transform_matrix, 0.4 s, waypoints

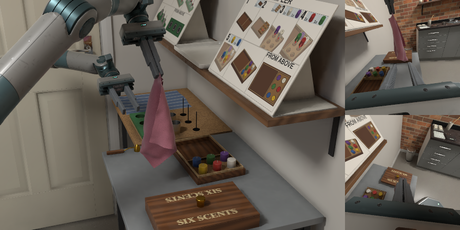R 621 -11 394, 12 -70 -71, -98 -18 0, 2. L 570 181 216, 17 -92 -34, -98 -18 0, 40. Base. Camera 324 -1124 751, 27 88 -39, 95 -30 -1
right matrix: 0.127 -0.984 0.124 0.621 -0.695 -0.178 -0.697 -0.011 0.708 0.003 -0.706 0.394; gripper: 0.002
left matrix: 0.061 -0.984 0.168 0.570 -0.337 -0.179 -0.924 0.181 0.939 0.000 -0.343 0.216; gripper: 0.040
base: 0.000 0.000 0.000

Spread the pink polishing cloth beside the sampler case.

right gripper: 0.003
